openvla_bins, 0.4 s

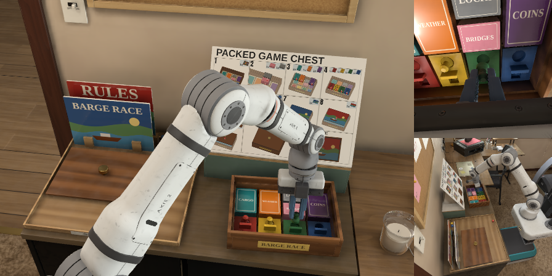R 234 197 1227, -2 89 46, 100 6 -8, 14. Base. Camera 1007, 0 -77 -64

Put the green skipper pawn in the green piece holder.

128 140 139 128 128 128 1 128 128 128
